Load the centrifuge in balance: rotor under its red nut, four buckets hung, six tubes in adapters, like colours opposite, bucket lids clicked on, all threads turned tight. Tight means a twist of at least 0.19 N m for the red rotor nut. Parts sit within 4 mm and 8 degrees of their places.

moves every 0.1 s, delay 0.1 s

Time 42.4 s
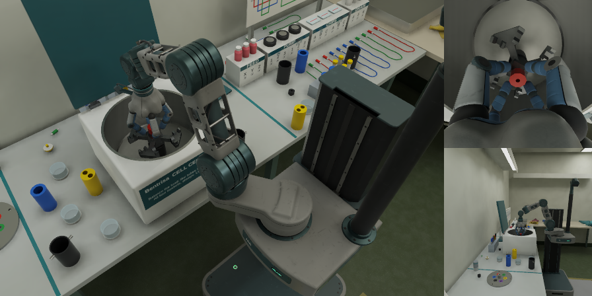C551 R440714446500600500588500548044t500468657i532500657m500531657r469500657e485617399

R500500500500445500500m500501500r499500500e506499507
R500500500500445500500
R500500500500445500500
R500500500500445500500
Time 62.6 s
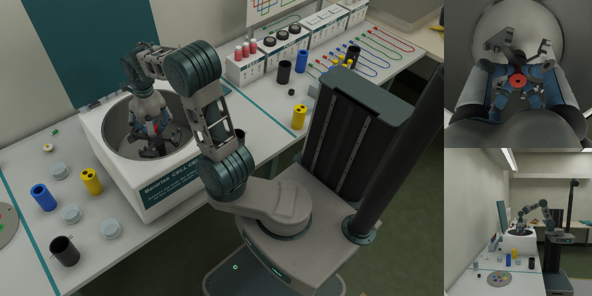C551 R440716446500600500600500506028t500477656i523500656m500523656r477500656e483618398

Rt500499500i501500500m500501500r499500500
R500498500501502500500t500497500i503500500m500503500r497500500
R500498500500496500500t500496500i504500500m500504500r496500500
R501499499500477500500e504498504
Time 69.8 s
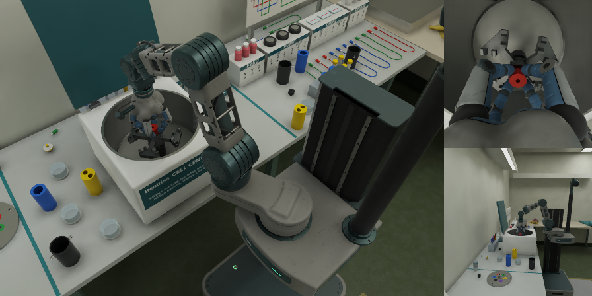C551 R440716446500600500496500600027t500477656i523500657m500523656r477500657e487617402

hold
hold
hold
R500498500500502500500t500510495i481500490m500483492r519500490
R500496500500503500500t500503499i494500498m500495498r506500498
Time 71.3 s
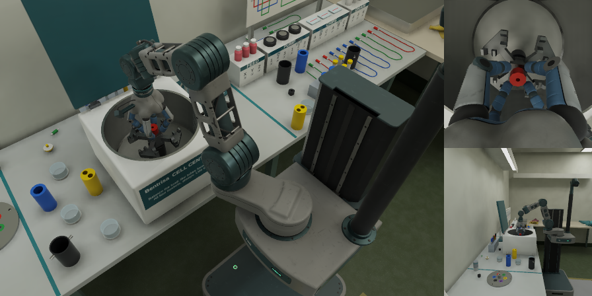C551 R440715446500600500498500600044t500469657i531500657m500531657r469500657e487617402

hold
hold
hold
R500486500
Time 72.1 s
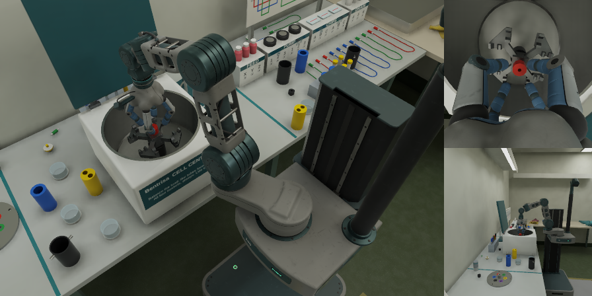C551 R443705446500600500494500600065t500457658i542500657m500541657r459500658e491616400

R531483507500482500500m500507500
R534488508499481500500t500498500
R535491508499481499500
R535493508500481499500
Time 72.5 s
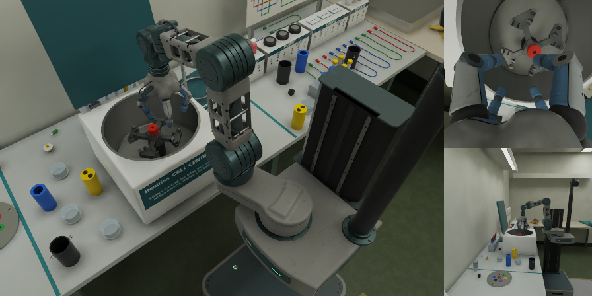C551 R456698449499600500469500595084t500448658i552500657m500552657r448500657e500614397

R534494508500481499500
R534495508500481499500
R534497508500481500500
R534498507500481500500
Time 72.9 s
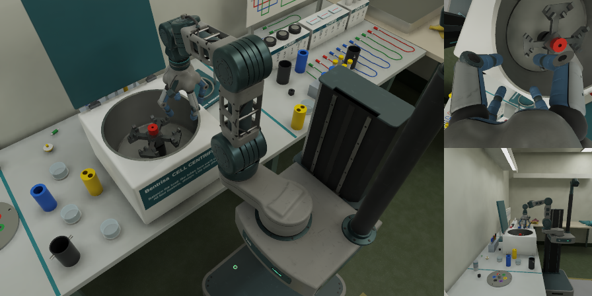C551 R470696453500600500443500582084t500448658i552500657m500552657r448500657e509613395

R535499508500481499500
R534500508500480499500e520501501
R534501508500480499500
R535503508500481500500
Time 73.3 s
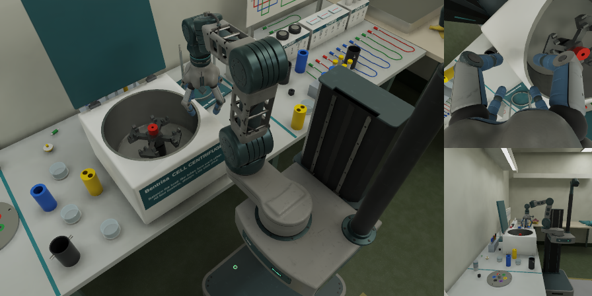C551 R485696456500600500422500562084t500448658i552500657m500552657r448500657e517614394

R534506508500481500500
R532510508500482499500
R531514507500483499500
R527522506500485500500
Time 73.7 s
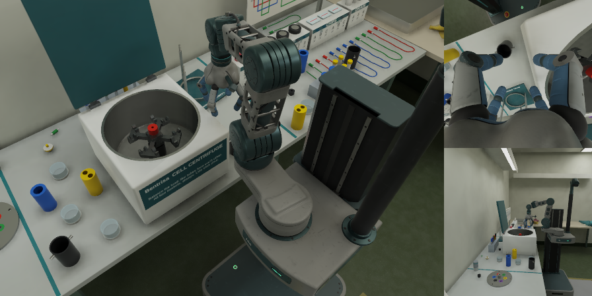C551 R499699460500600500408500539084t500448658i552500657m500552657r448500657e524614395

R523531505500487500500
R518541504500490500500
R514548503500492499500
R510551502500494499500
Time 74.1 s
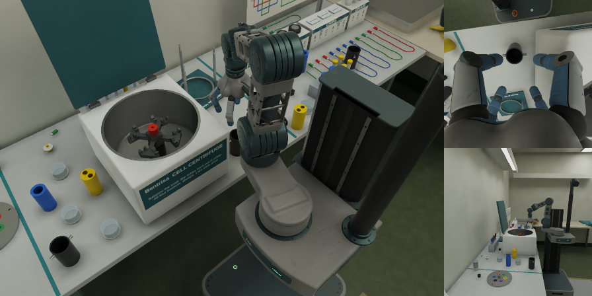C551 R509714462500600500402500522084t500448658i552500657m500552657r448500657e527614400

R507550501501496500500
R503541500
R501529499
R500515500
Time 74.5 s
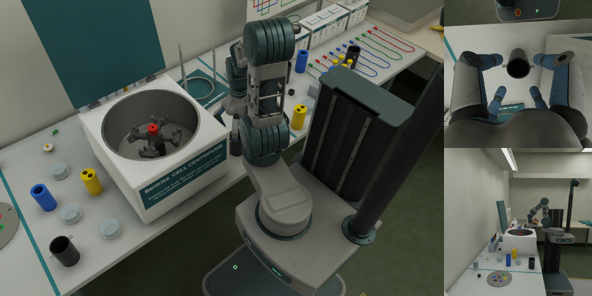C551 R511733462500600500401500516084t500448658i552500657m500552657r448500657e524614415

hold
hold
hold
hold
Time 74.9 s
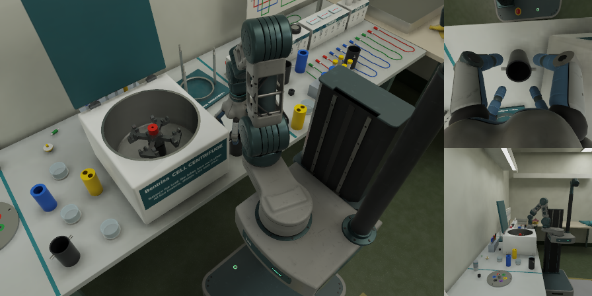C551 R511736462500600500401500517084t500448658i552500657m500552657r448500657e523614418

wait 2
R500501499t500505500i495500500m500495500r505500500
R500503498
R499504498t500505500i495500500m500495500r505500500
R499505499t500505500i495500500m500495500r505500500
R500505499t500501500i499500500m500499500r502500500
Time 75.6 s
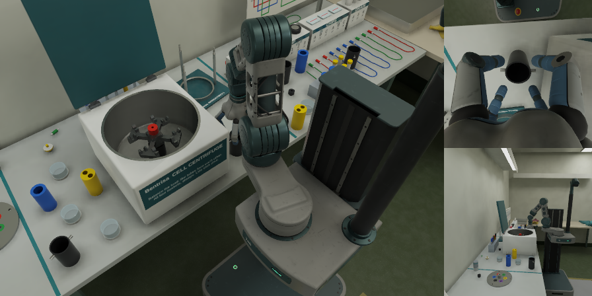C551 R511737462500600500401500517076t500453658i548500657m500547657r452500658e523614419

R501504500t500506498i491500498m500490498r510500498
R500504500t500501500i498500500m500498500r502500500
R500504500t500506499i492500499m500492499r508500499
R500504500t500499501i501500501m500502501r498500501e494501504
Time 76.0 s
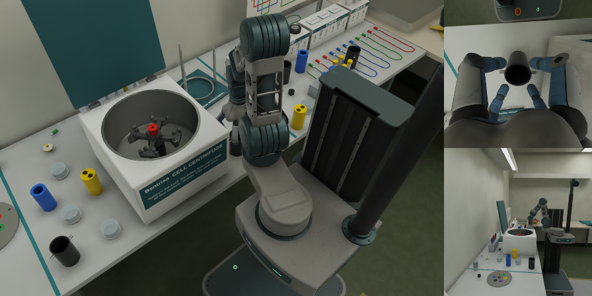C551 R511739462500600500401500517064t500458657i542500656m500541657r459500657e522615421

R500504500i502500501e493501504
R499505500e496502504
R500505500m500502500e498502504
R501503500t500505500i495500500m500495500r505500500
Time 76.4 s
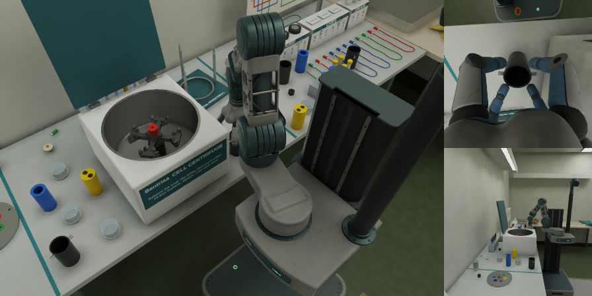C551 R511741462500600500401500517066t500457657i543500657m500542657r458500658e520615423

Rm500495500
Rt500505500i495500500m500495500r505500500
Rt500505500i495500500m500495500r505500500
Rt500504499i495500499m500495499r506500499
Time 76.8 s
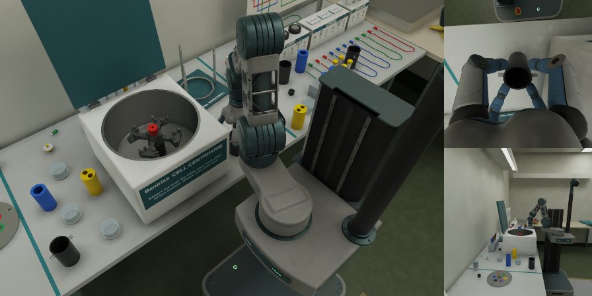C551 R511741462500600500401500517057t500462658i538500657m500538657r462500658e520616423

Rt500511496i484500494m500484494r517500494
Rt500517493i474500489m500473489r527500488
Rt500518493i472500488m500472488r529500487
Rt500518493i472500488m500472488
R500492500m500472487r529500487
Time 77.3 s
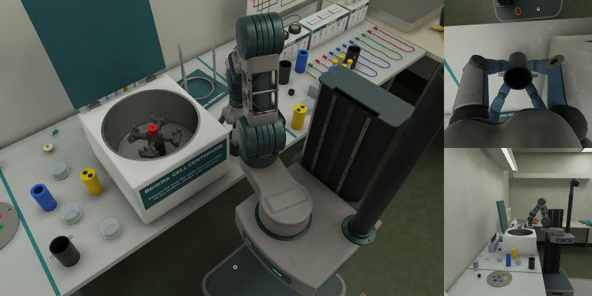C551 R511741462500600500401500517051t500465657i535500657m500535657r465500657e520616423

R500479500
R499464500
R498453499
R495447499
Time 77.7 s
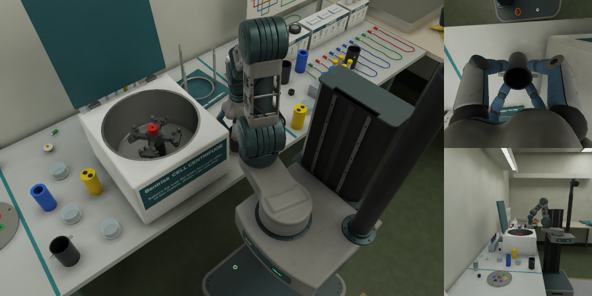C551 R511733462500600501401500517051t500465657i535500657m500535657r465500657e522614415

R492445500
R490445500
R490445500
R489445500
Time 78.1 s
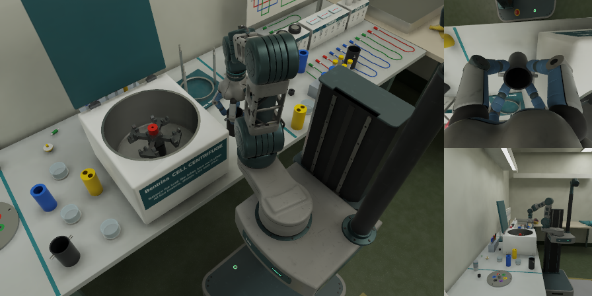C551 R508710462500600501401500517051t500465657i535500657m500535657r465500657e524614398

R487446500
R484450500499499500500
R481457500
R474467500
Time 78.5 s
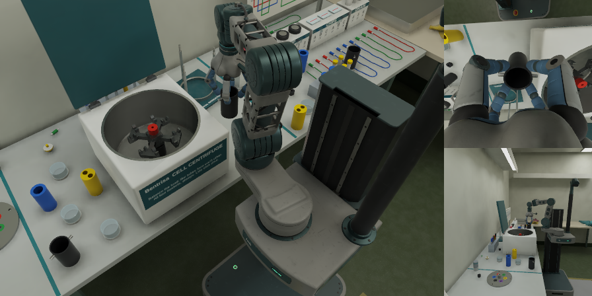C551 R503688461500600501401500516051t500465657i535500657m500535657r465500657e524614393

R465476499499499500500
R456484498
R450491498500499500500
R446496498500498500500
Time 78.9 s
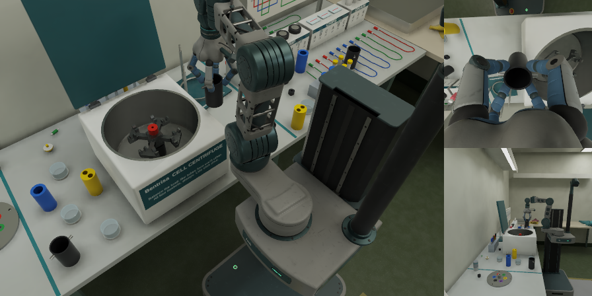C551 R489677461500600500401500515051t500465657i535500657m500535657r465500657e520614396

R444500498
R445503498501498501500
R445505498501498501500
R446507498
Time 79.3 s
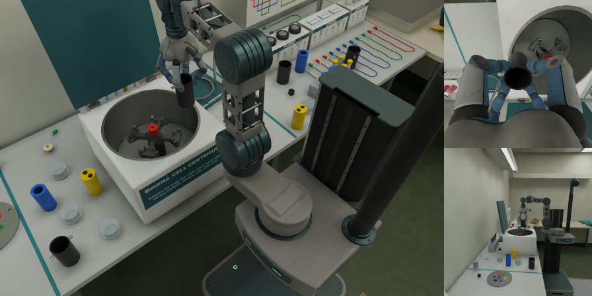C551 R465676460501600500401501513051t500465657i535500657m500535657r465500657e508613402

R446510498500499500500
R448513498500498501500
R451515498
R461519499
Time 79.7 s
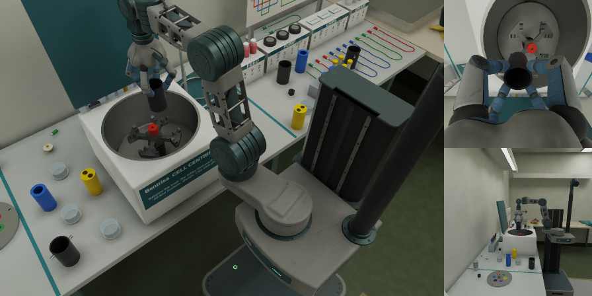C551 R442680459501600500401501511051t500465657i535500657m500535657r465500657e494616409

R476525500
R489528500501499501500
R498527500
R500519500
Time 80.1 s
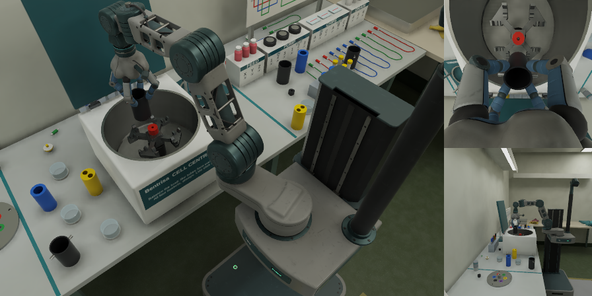C551 R430691458500600500400500510051t500465657i535500657m500535657r465500657e485620412

R501508500500500500500
R501501500
hold
hold
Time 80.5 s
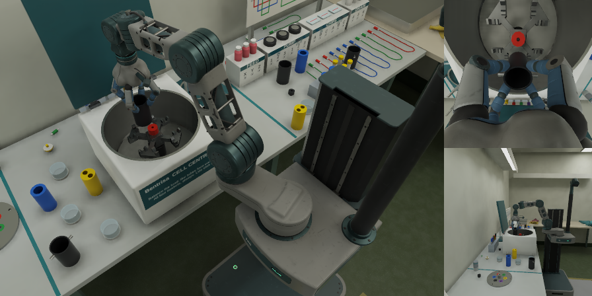C551 R430696458500600500400500510051t500465657i535500657m500535657r465500657e485620412

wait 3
R500500501
R500502501500498500500
R500504501
R500504500
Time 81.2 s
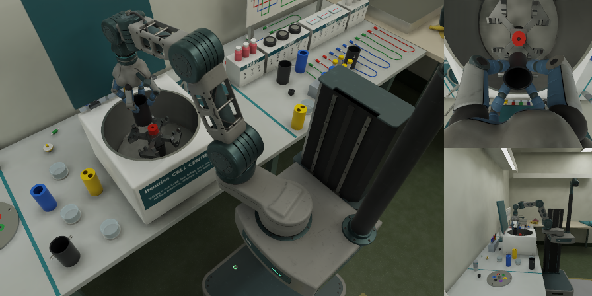C551 R430696459500600500400500508051t500465657i535500657m500535657r465500657e485620412

R500504500
R501503500
R501503500
R500503500
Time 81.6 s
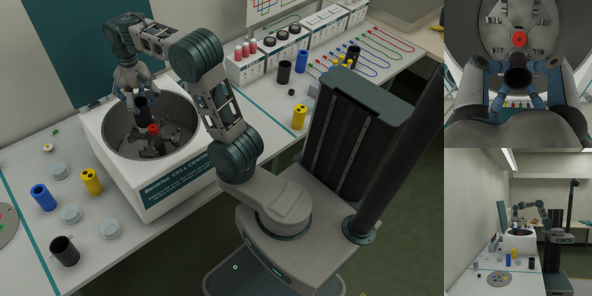C551 R430698459500600500400500508051t500465657i535500657m500535657r465500657e484620412

R500503500
hold
hold
hold
R500501499
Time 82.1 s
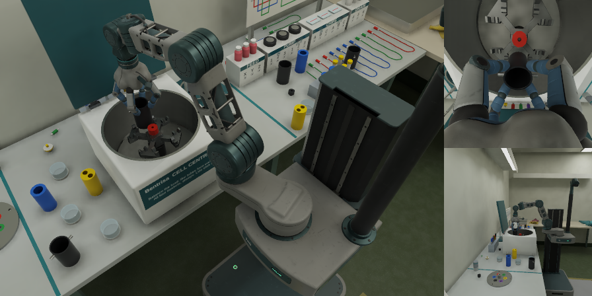C551 R431699459500600500400500508051t500465657i535500657m500535657r465500657e484620412

R500505499
R500512499
R500519499
R501523499
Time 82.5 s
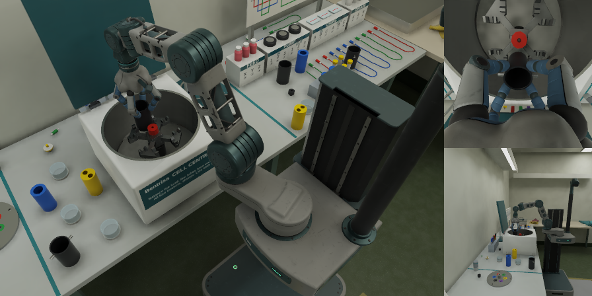C551 R430704458500600500400500508051t500465657i535500657m500535657r465500657e483621413

R501524500e498503507
R500525500
R500525500
R500522499
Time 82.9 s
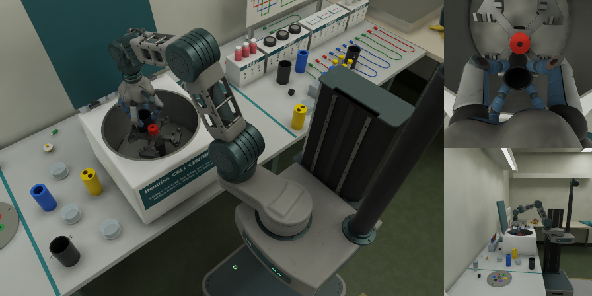C551 R431714459500600500400500508051t500465657i535500657m500535657r465500657e482622415

R500517500t500513495i478501491m500478491r522501491
R501509500t500504499i492500498m500492498r508500498
Rt500499500i501500500m500501500r499500500
R500499499t500497500i503500500m500503500r497500500
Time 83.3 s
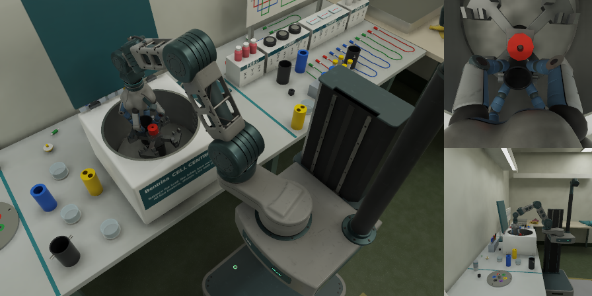C551 R431720459500600500400500508053t500464657i536500657m500536657r464500657e480624417

Rt500495500i505500500m500505500r495500500
Rt500494500i506500500m500506500r494500500
hold
R500500500
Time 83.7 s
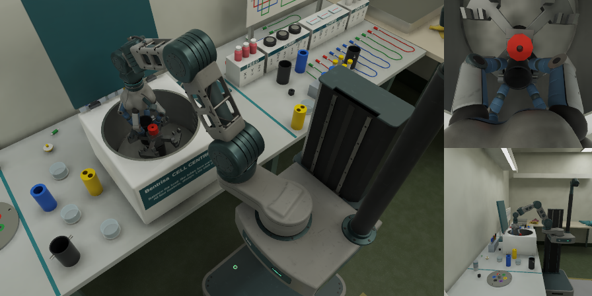C551 R431720458500600500400500508065t500458657i541500657m500542657r458500657e480623416

Rr499500500
R500498500
R500487500
R500474499t500493500i507500500m500507500r493500500
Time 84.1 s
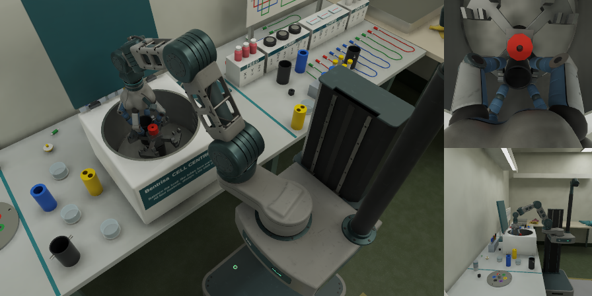C551 R431719458500600500400500508068t500457657i543500657m500544657r457500658e480623416

R498465494t500491500i509500500m500508500r491500500
R494462487500499500500m500507500
R487467474500497500500r496500500
R481475463500496500500
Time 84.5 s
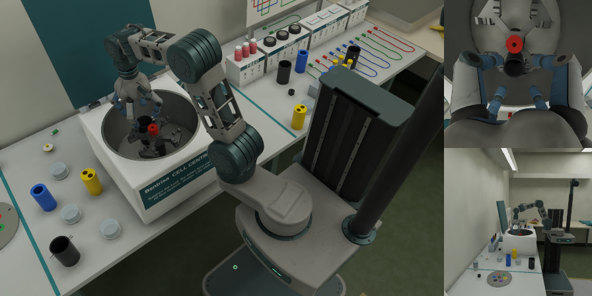C551 R428703453499600500400499506084t500448657i551500657m500551657r448500658e484620410

R478482456500495499500
R477486455499495499500
R477491454499495500500
R477494452500495500500
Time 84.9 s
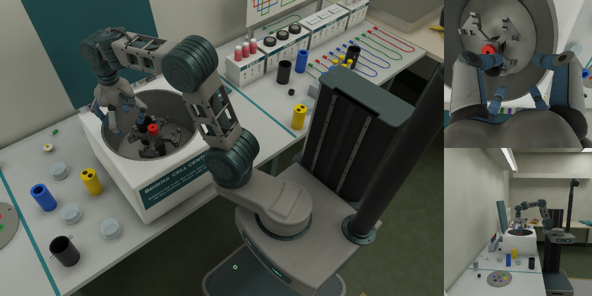C551 R420697436500600500400500500084t500448657i552500657m500551657r448500658e482619403

R476497451500495500500
R476499451500495500500
R476502452500495500500
R476504452500495500500
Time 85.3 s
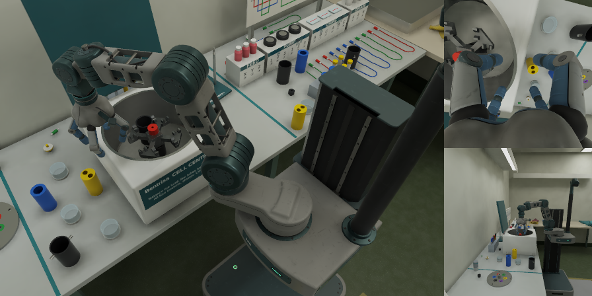C551 R410696415500600500400500492084t500448657i552500657m500551657r448500658e477619393

R476508452499495500500
R477513453499495500500
R478518456500495501500
R479523457500495501500
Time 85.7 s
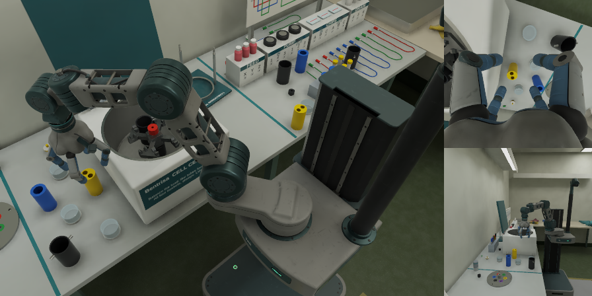C551 R400700395501600500401501485084t500448657i552500657m500551657r448500658e470621385

R479527458500496501500
R480529459500496500500
R481531461500496500500
R480531461499496501500
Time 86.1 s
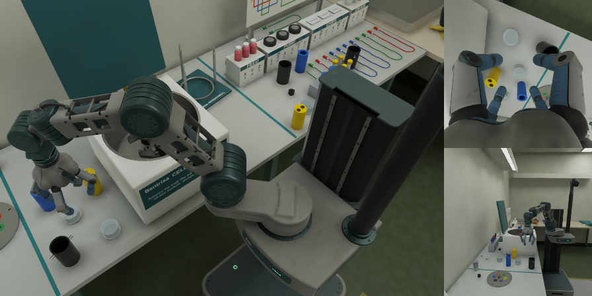C551 R391712378501600500402501479084t500448657i552500657m500551657r448500658e461625376

R481532461499496501500
R482532462500496501500
R484530468500496501500
R487526475500497501500
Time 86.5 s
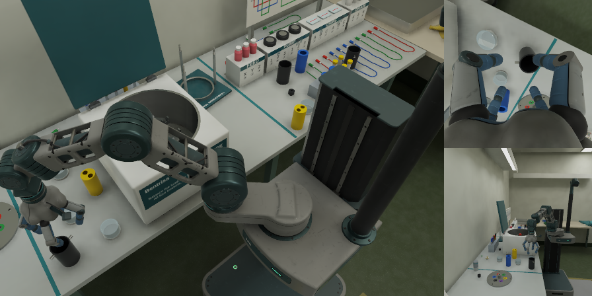C551 R383726361500600500404500473084t500448657i552500657m500551657r448500658e451634368

R493523487
R498521495
R500513500
hold
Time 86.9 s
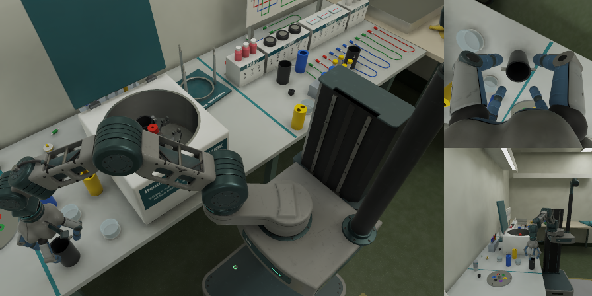C551 R380735356500600500404500472084t500448657i552500657m500551657r448500658e446640363

hold
hold
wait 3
R500501499t500504500i495500500m500495500r505500500
R499503499
